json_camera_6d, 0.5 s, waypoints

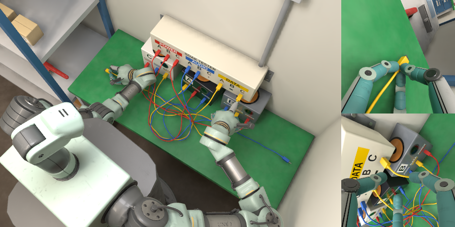R 223 -4 1218, 37 -36 86, -36 80 49, 44, tips 0 -30 147, 26 15 146, -26 15 146. L -271 -192 1558, -70 -16 69, -51 -56 -65, 7, tips 0 13 147, 12 0 146, -10 0 146. Base. Camera 1372, -3 -38 -93
{"right": {"position": [0.223, -0.004, 1.218], "rotation": [0.858, 0.487, -0.165, -0.358, 0.796, 0.488], "gripper": 0.044, "thumb": [0.000, -0.030, 0.147], "index": [0.026, 0.015, 0.146], "middle": [-0.026, 0.015, 0.146]}, "left": {"position": [-0.271, -0.192, 1.558], "rotation": [-0.492, 0.814, -0.308, -0.515, -0.558, -0.651], "gripper": 0.007, "thumb": [0.000, 0.013, 0.147], "index": [0.012, 0.000, 0.146], "middle": [-0.010, 0.000, 0.146]}, "base": [0.000, 0.000, 0.000]}

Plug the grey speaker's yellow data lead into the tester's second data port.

{"right": {"position": [0.223, -0.004, 1.218], "rotation": [0.858, 0.487, -0.165, -0.358, 0.796, 0.487], "gripper": 0.044, "thumb": [0.000, -0.030, 0.147], "index": [0.027, 0.015, 0.146], "middle": [-0.026, 0.015, 0.146]}, "left": {"position": [-0.275, -0.194, 1.551], "rotation": [-0.492, 0.813, -0.312, -0.517, -0.561, -0.646], "gripper": 0.000, "thumb": [0.000, 0.007, 0.144], "index": [0.000, 0.000, 0.143], "middle": [0.000, 0.000, 0.142]}, "base": [0.000, 0.000, 0.000]}
